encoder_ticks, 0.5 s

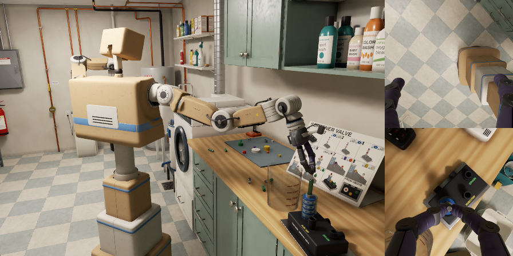R joints -12 68 99 46 24 -91 75, -56 -905 238, -9 -40 -91, -98 20 0, 1, tips 0 -9 146, 0 9 147. L joints 132 48 -122 106 -84 26 -129, 365 367 276, 0 0 -100, 0 -100 0, 126, tips 0 75 146, 0 -74 147. Torso joints 618. Base. Camera -1058 -994 642, 85 47 -26, 48 -88 -2
1913,2817,3169,2577,2326,1015,2901,1,0,-9,146,0,9,147,3551,2596,661,3252,1092,2342,583,126,0,75,146,0,-74,147,618,0,0,2048

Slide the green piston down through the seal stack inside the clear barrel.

1953,2772,3146,2586,2324,1057,2901,0,0,0,142,0,-4,141,3551,2596,661,3252,1092,2342,583,126,0,75,146,0,-74,147,618,0,0,2048
